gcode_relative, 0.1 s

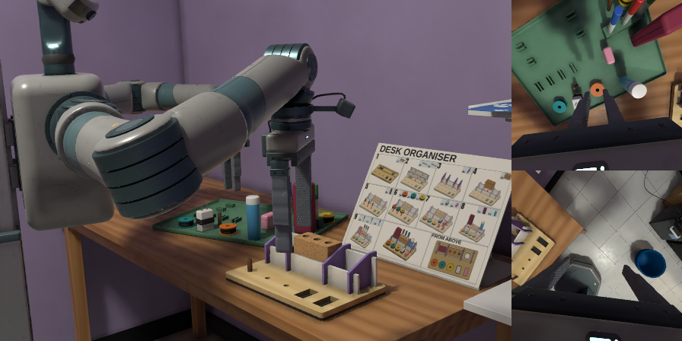R 349 -480 972, 0 0 -100, -63 -78 0, 128. L 532 340 863, 0 -1 -100, 29 -96 1, 30. Base. Camera -61 -1362 1269, 36 91 -20, 93 -37 -4

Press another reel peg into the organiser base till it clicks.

T2 G91 G1 X-3.8 Y12.5 Z-8.3 A0.2 B0.0 C0.1 S30.4
